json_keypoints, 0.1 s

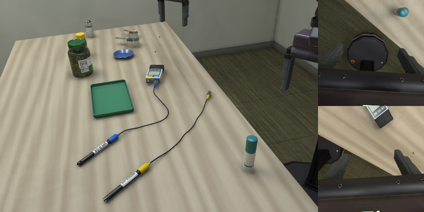R 196 -592 200, 2 1 -100, 3 -100 0, 90. L 445 -18 214, 4 0 -100, -3 -100 0, 109. Camera 1073 128 565, -61 -57 -54, -66 75 -5
{"right": {"points": [193.9, -592.7, 320.0, 194.7, -536.9, 200.3, 197.9, -647.2, 199.7]}, "left": {"points": [439.8, -17.9, 334.0, 442.5, -82.4, 213.9, 446.9, 46.9, 214.2]}}

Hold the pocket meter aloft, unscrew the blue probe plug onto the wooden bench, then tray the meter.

{"right": {"points": [196.2, -602.7, 304.4, 201.1, -547.6, 185.7, 213.3, -651.8, 184.2]}, "left": {"points": [431.3, -28.4, 331.0, 443.4, -73.4, 211.6, 455.0, 15.9, 213.0]}}
